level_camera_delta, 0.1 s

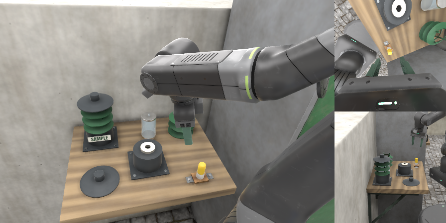R 83 389 475, 21 97 11, 7 -12 99, 56. Camera 596, 3 56 83, 100 -6 0

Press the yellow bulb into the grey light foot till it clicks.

R513511498499514511500
